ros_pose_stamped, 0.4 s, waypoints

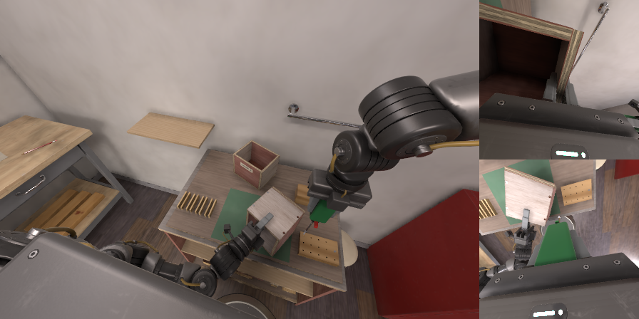R 396 -109 393, 1 0 -100, 2 -100 0, 42. L 431 9 196, 88 -48 0, 0 0 100, 11. Base. Camera 126 25 806, 66 21 -73, 30 -95 0
right_pose: {position: {x: 0.3962, y: -0.1088, z: 0.3930}, orientation: {x: -1.000, y: -0.008, z: -0.004, w: 0.001}}
right_gripper: {position: 0.0418}
left_pose: {position: {x: 0.4314, y: 0.0094, z: 0.1958}, orientation: {x: 0.608, y: 0.359, z: 0.360, w: 0.610}}
left_gripper: {position: 0.0107}
base: {forward: 0.0000, left: 0.0000, turn_left: 0.000}

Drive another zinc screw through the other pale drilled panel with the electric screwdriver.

right_pose: {position: {x: 0.3905, y: -0.0518, z: 0.3890}, orientation: {x: -1.000, y: -0.008, z: -0.002, w: 0.002}}
right_gripper: {position: 0.0317}
left_pose: {position: {x: 0.4316, y: 0.0095, z: 0.1937}, orientation: {x: 0.609, y: 0.355, z: 0.361, w: 0.611}}
left_gripper: {position: 0.0000}
base: {forward: -0.0005, left: 0.0000, turn_left: 0.001}
